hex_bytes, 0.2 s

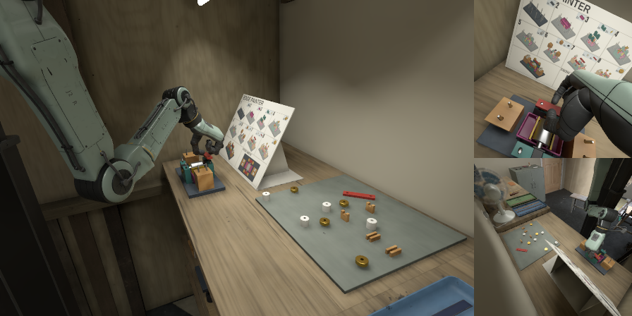R -136 357 951, -21 96 18, 92 13 36, 6, tips 24 38 129, 25 71 131, 8 54 75, -13 52 67. Base. Camera 1277, -2 37 93, 100 7 0

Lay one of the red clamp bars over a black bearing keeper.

7F2806838800800800FFF800800800800800800800800800800800800800800800
